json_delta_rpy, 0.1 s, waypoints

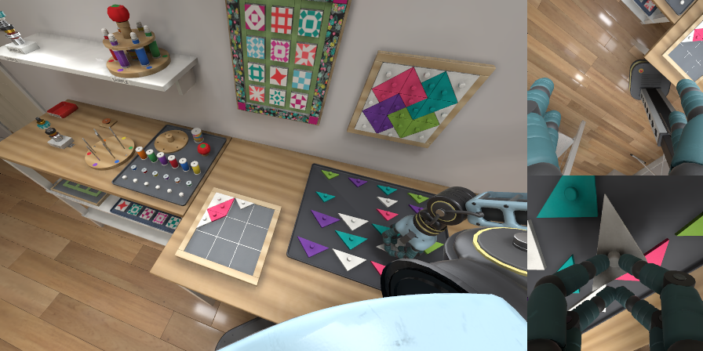R 183 -455 78, -2 10 -99, -99 -14 1, 7, tips 19 -13 131, 19 11 131, -19 6 130, -19 -6 130. L 472 390 552, 0 0 -100, 0 -100 0, 112, tips 19 66 131, 19 -66 131, -19 -66 131, -19 66 131. Base. Head -21 52. Camera 122 -27 687, 57 -22 -79, -36 -93 0

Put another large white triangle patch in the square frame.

{"right": {"position": {"x": 66.5, "y": 86.6, "z": 0.6}, "rotation": {"roll": 0.3, "pitch": -0.7, "yaw": 26.9}, "grip": 0.00, "thumb": {"thumb_x": 0.0, "thumb_y": 7.4, "thumb_z": -2.8}, "index": {"index_x": 0.0, "index_y": -11.9, "index_z": -4.7}, "middle": {"middle_x": 0.0, "middle_y": -10.0, "middle_z": -4.7}, "ring": {"ring_x": 0.0, "ring_y": 10.0, "ring_z": -4.7}}, "left": {"position": {"x": -0.5, "y": 0.0, "z": 0.5}, "rotation": {"roll": 0.0, "pitch": -0.1, "yaw": 0.0}}, "base": {"forward": -0.2, "left": -0.1, "turn_left": 0.0}, "head": {"pan": 0.5, "tilt": -0.3}}
